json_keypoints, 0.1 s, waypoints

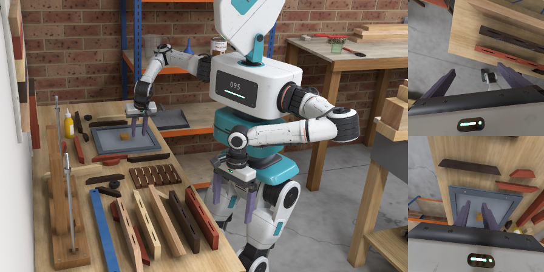R 238 -473 100, -14 -31 -94, 91 -42 0, 34. L 400 250 138, 0 0 -100, 0 -100 0, 128. Base. Camera 1347 1035 957, -65 -64 -42, -72 69 6
{"right": {"points": [254.9, -435.0, 212.7, 213.0, -461.4, 100.1, 262.6, -484.1, 100.2]}, "left": {"points": [399.6, 250.1, 257.7, 399.7, 176.2, 137.6, 399.5, 324.2, 137.7]}, "base": [0.0, 0.0, 0.000]}

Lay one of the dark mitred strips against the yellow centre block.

{"right": {"points": [260.5, -356.4, 215.9, 221.8, -373.7, 100.4, 271.0, -397.0, 100.2]}, "left": {"points": [400.2, 249.9, 257.3, 400.4, 175.8, 137.3, 400.2, 323.8, 137.2]}}
